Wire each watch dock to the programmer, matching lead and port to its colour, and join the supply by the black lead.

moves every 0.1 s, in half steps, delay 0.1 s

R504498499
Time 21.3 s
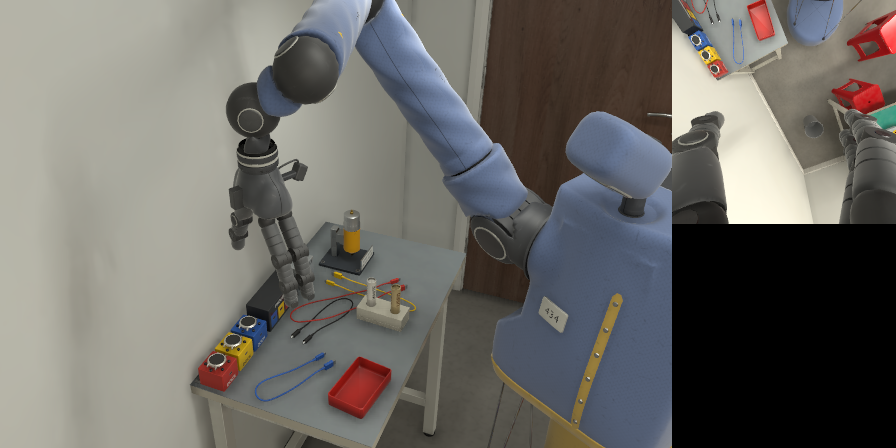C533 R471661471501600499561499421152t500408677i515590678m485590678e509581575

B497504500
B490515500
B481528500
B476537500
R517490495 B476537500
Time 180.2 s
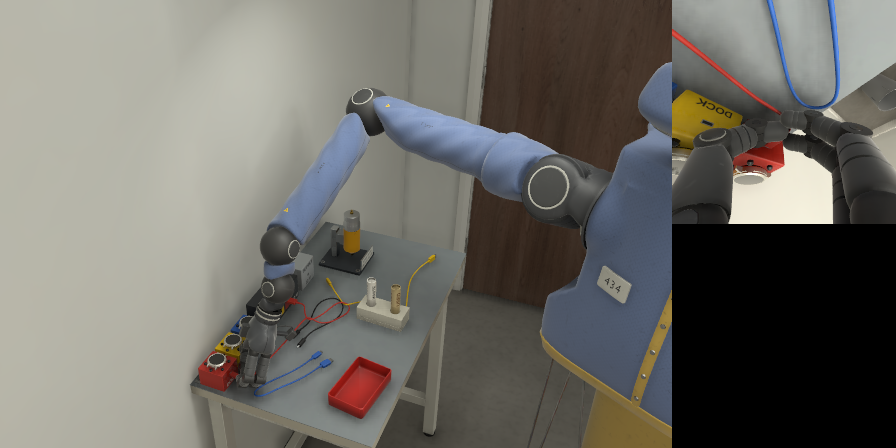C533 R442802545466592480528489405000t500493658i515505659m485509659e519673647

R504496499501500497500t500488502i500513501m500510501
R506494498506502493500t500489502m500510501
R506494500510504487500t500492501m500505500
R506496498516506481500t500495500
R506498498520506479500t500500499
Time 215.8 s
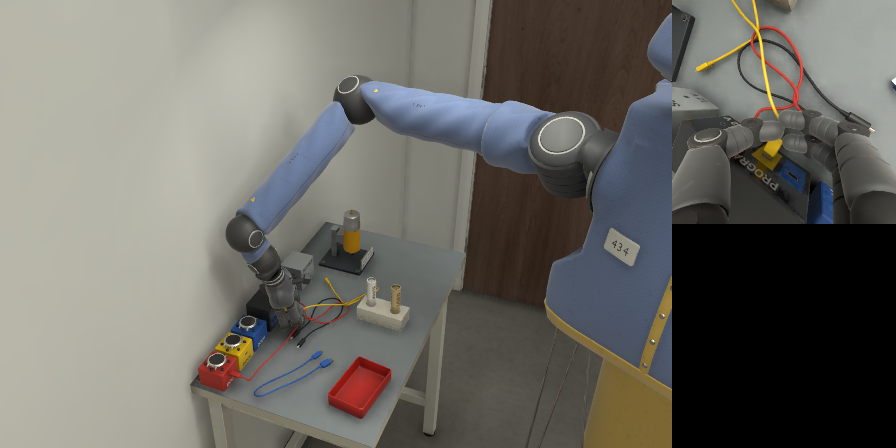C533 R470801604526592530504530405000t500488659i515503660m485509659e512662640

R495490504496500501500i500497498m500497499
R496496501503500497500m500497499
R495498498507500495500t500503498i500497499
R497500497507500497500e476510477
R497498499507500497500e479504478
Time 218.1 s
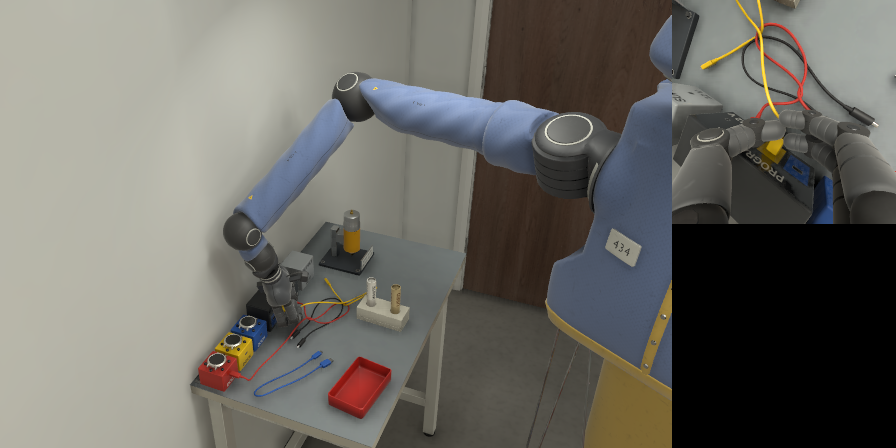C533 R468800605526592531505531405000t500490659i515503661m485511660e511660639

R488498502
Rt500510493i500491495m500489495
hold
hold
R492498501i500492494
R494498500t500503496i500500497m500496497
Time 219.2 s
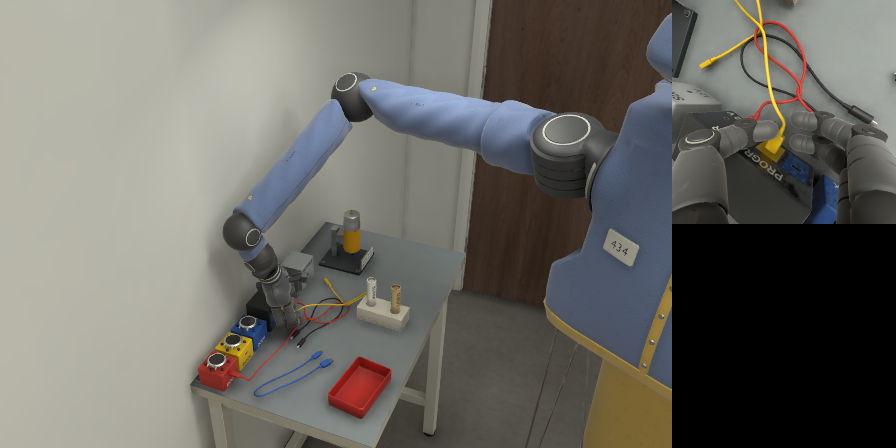C533 R468800605526592531504530405013t500482658i515516659m485518659e511659640

R506482498t500493501
R508472493
R511466489t500503500
R511472489t500505500
R510482492
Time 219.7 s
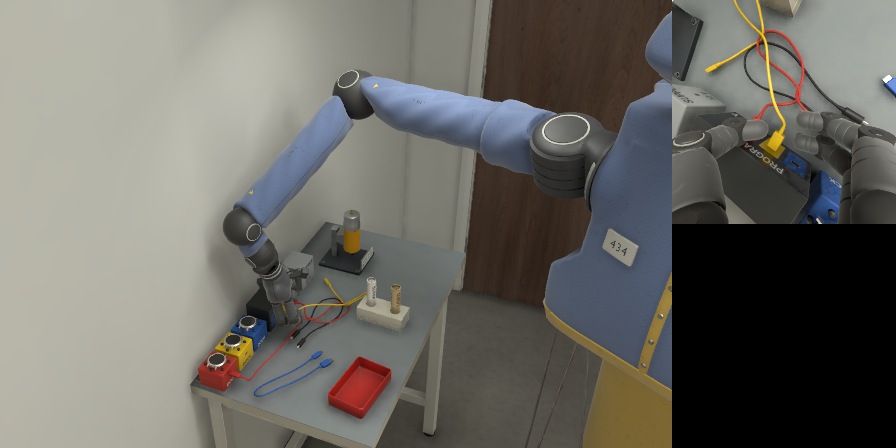C533 R469795604526592530504530405030t500470659i515523660m485523660e513658641

R509488495t500503500e492494497
R509488495e492490497
R508486493e492490497
R510486492e493490498
R509486495e493490498
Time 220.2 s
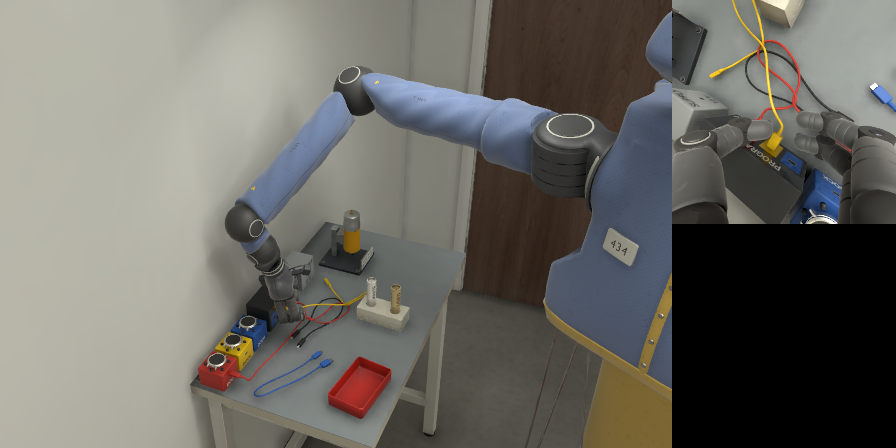C533 R470792602526592530504530405025t500475659i515523660m485523660e513656642

R509486495e495492498
R507488497e495494498
hold
hold
R518492512490510506500t500501500i500498500m500498500
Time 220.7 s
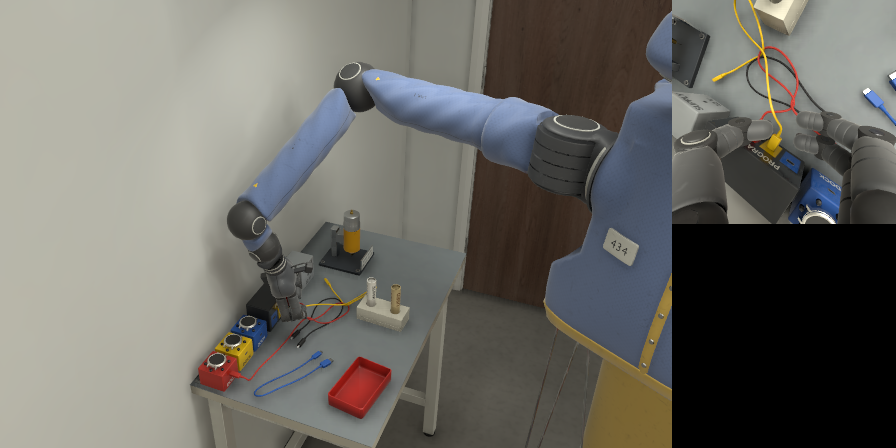C533 R472790601526592530504530405025t500476659i515523660m485523660e513654642

R532488526481522516500t500501499i500498499m500499499
R543486539478528521500t500504498i500496499m500496499e621508595
R545488543478528521500t500501499i500499499m500499499e626492586
R546490546478530521500t500504499i500497499m500497499e627480577
R557494557486534520500t500499501i500501501m500501501e635484570
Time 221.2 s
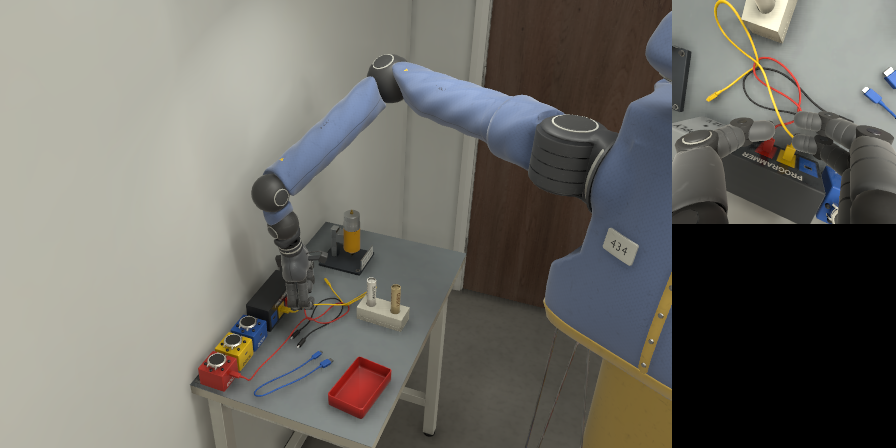C533 R478788607519597515487517402020t500478658i515521660m485521659e537655660

R566502571495538519500e635490561
R568516574499536515500e619498546
R564528576502534510500i500501500e597500533
R551534564502526506500e563504518
R537532550501520504500
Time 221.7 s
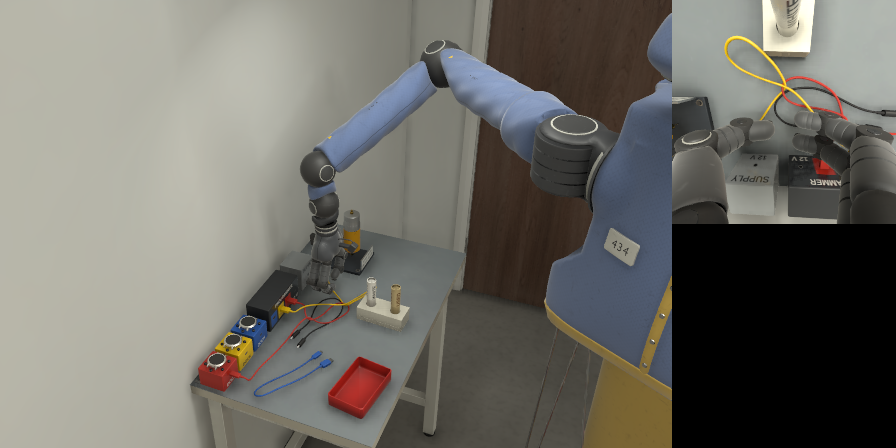C533 R494791626504600504452506413021t500477658i515521660m485521660e570652675

R525526537501514502500
R520520529501510502500
R511510513
R505500502500502500500
R501496497
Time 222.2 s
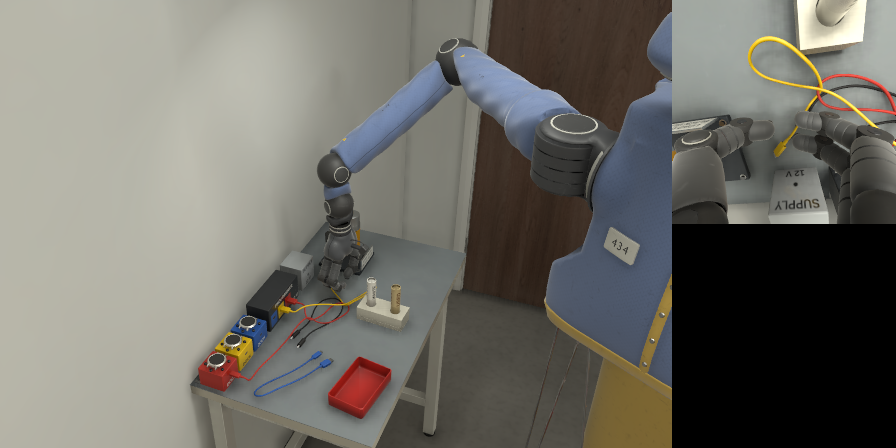C533 R501798637503600504441505419021t500477658i515521660m485521660e578652678

hold
hold
hold
R500498496
hold
R499496496
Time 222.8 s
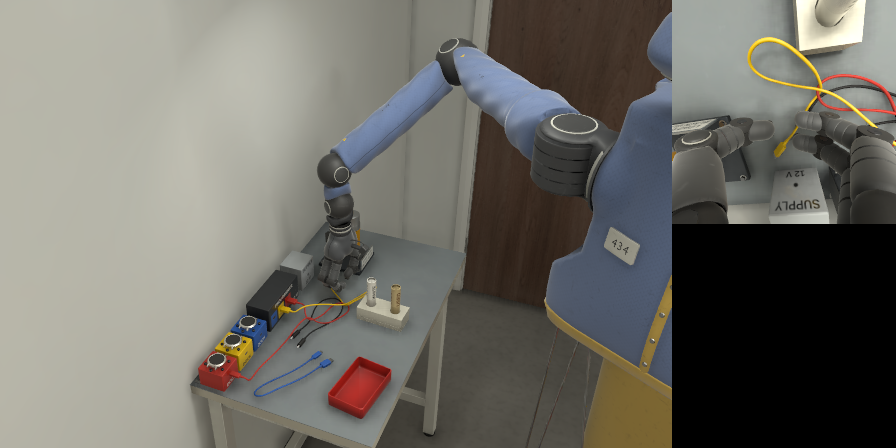C533 R501798636503600504441505420021t500477658i515522660m485521660e578652678

hold
hold
R500500500t500501500i500499500m500499500
R487508510494500496500t500505500i500495500m500495500
R471516520488500492500e471514492
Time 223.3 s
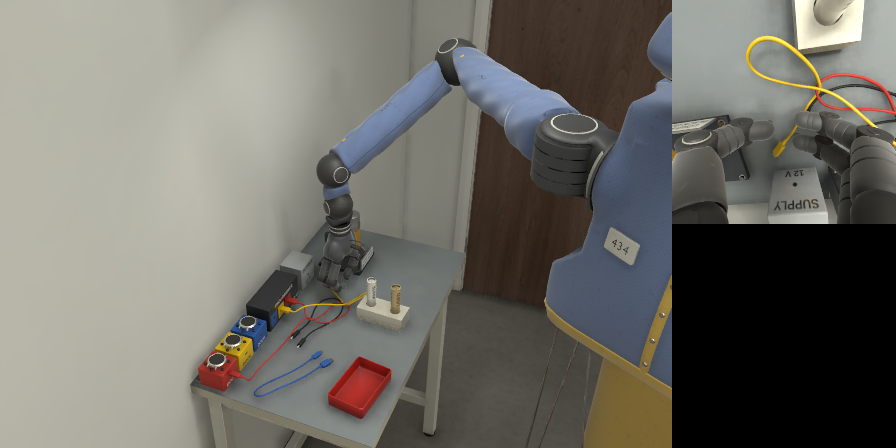C533 R500799636504600503441505419021t500478658i515521660m485521660e577652677

R466520522486500492500t500504500i500495500m500495500
R472520517489500494500t500503500i500495500m500495500
R487518510494500496500t500503500
R497516503t500499500i500499500m500499500
R502512499t500502499i500498499m500498499
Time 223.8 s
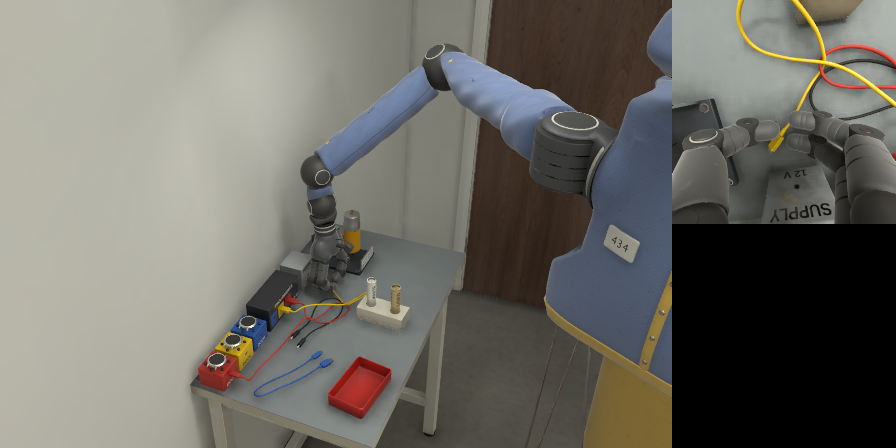C533 R493805641510599494441501419007t500484658i515514660m485514660e569655675

R503510497t500502500i500499500m500499500
R501506497t500503499i500498499m500497499
R500504500t500506497i500495498m500495498
R499502498t500500501i500500501m500501500
R499498496m500502501
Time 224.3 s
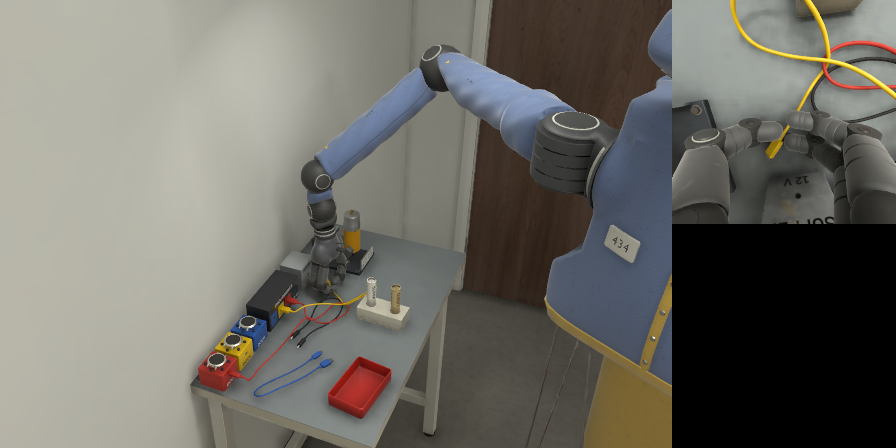C533 R493807641510599494441501419000t500488657i515511659m485510659e567655675

R497496497i500503502
R497498497
Ri500503501
Ri500503501
hold
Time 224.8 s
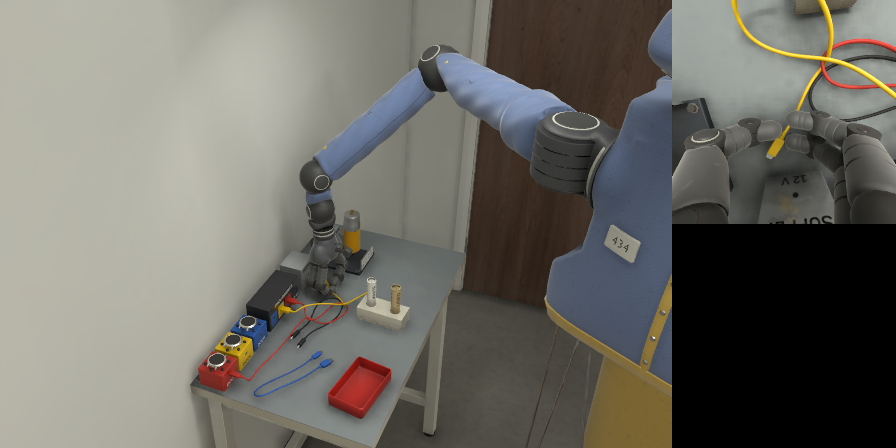C533 R492807640510599494441501419004t500486659i515512660m485512660e566655674

hold
R499498498t500503500i500500501m500498501
R499500496t500505500i500496501m500496501
R499500496t500505500m500496501
R499502498t500505499i500495500m500495500
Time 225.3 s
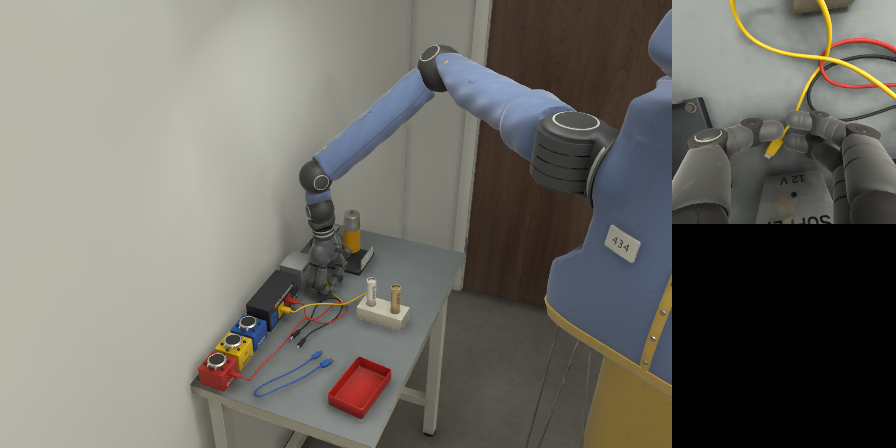C533 R492807640509599494441501419000t500488659i515511660m485510660e566655674

R500502500t500504500i500495500m500495500
Rt500499499i500495500m500500501
Ri500495500m500501500
Rt500504497i500497498m500497498
R503502503500500500500i500497497m500496498
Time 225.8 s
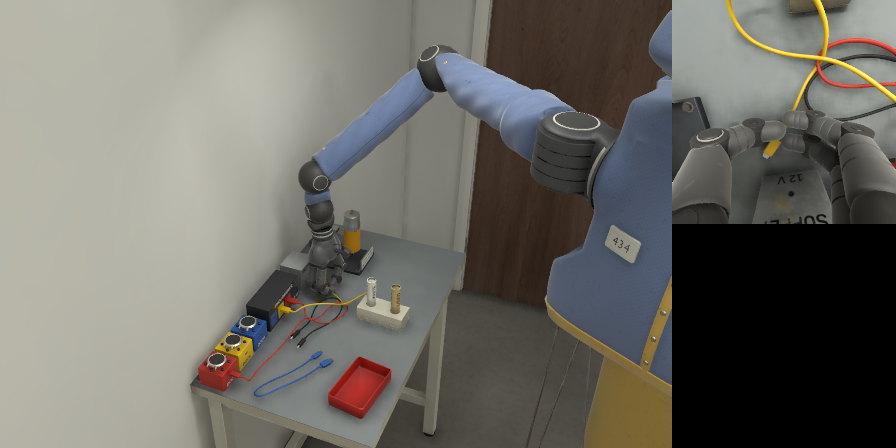C533 R491807639509599494441501419000t500490658i515507661m485507660e565655674

Rt500504499i500498498m500497499
Rt500503499
hold
hold
R502496499
R504488499
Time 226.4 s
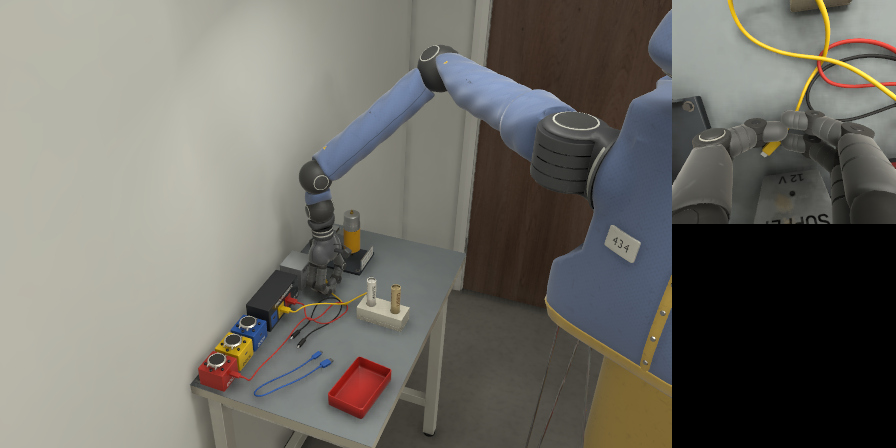C533 R491807640509599494441500419000t500493658i515506659m485507660e566655674

R504480499
R502474499
R502466499
R503462497e510498503
R501474497
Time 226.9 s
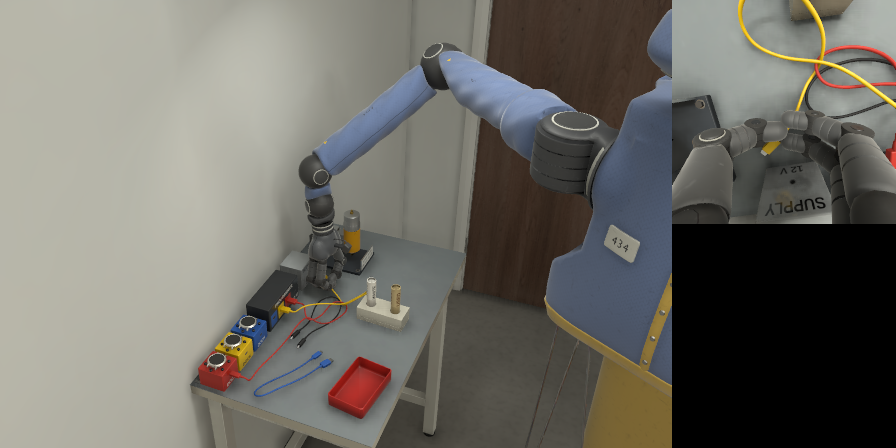C533 R492803640509599494441500419000t500493658i515506659m485507660e569654675

R499490498
hold
hold
R491482471500496500500e489514498
R482464443503490501500e476510492
